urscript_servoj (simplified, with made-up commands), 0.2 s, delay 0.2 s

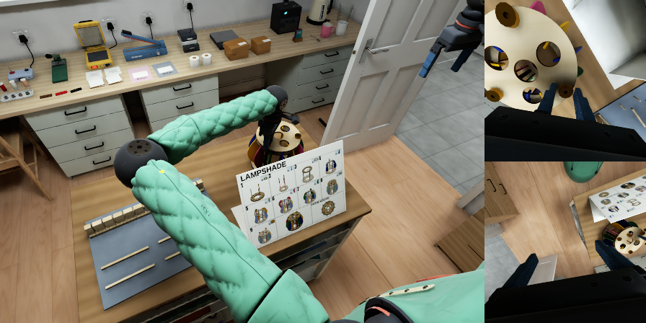R joints 144 63 -121 113 -63 98 -135, 630 -393 536, 0 0 -100, 0 100 0, 110. L joints 94 31 -100 97 92 -82 112, 799 51 189, 0 0 -100, -72 69 0, 33. Torso joints 751. Base. Camera 107 410 970, 61 -22 -76, -31 -95 3
right: servoj([2.5143, 1.1074, -2.1168, 1.9658, -1.0986, 1.7178, -2.3603])
right: rq_move(0)
left: servoj([1.6335, 0.5403, -1.7415, 1.6970, 1.5996, -1.4249, 1.9586])
left: rq_move(178)
set_torso([0.751])
set_base([0.000, 0.000, 0.0000])

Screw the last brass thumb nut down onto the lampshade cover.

right: servoj([2.5160, 1.1063, -2.1158, 1.9636, -1.0966, 1.7202, -2.3609])
left: servoj([1.6448, 0.5381, -1.7519, 1.6948, 1.6120, -1.4193, 2.8070])
set_torso([0.750])
set_base([0.000, 0.000, 0.0004])
